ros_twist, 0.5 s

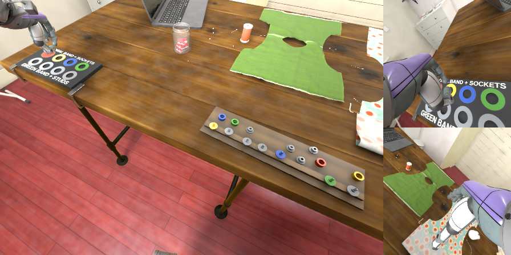R 500 -351 311, 0 0 -100, 100 0 0, 96, tips 15 -12 123, 21 106 124, 4 106 125, -13 107 122. L 599 530 50, 7 4 -100, -92 -39 -8, 2, tips 17 -34 107, 18 -60 108, 7 -43 74, -10 -40 66. Base. Head 11 55. Camera 182 14 354, 56 11 -82, 20 -98 0

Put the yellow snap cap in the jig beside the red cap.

right_twist: {linear: {x: 0.000, y: 0.000, z: 0.000}, angular: {x: 0.00, y: 0.00, z: 0.00}}
right_gripper: {position: 0.096}
right_thumb: {thumb_x: 0.000, thumb_y: 0.000, thumb_z: 0.000}
right_index: {index_x: 0.000, index_y: 0.000, index_z: 0.000}
right_middle: {middle_x: 0.000, middle_y: 0.000, middle_z: 0.000}
right_ring: {ring_x: 0.000, ring_y: 0.000, ring_z: 0.000}
left_twist: {linear: {x: -0.070, y: -0.218, z: 0.002}, angular: {x: 0.00, y: 0.00, z: -0.44}}
left_gripper: {position: 0.002}
left_thumb: {thumb_x: 0.000, thumb_y: 0.000, thumb_z: 0.000}
left_index: {index_x: 0.000, index_y: 0.000, index_z: 0.000}
left_middle: {middle_x: 0.000, middle_y: 0.000, middle_z: 0.000}
left_ring: {ring_x: 0.000, ring_y: 0.000, ring_z: 0.000}
cmd_vel: {linear: {x: 0.000, y: 0.000}, angular: {z: 0.000}}
head: {pan: 0.00, tilt: 0.00}
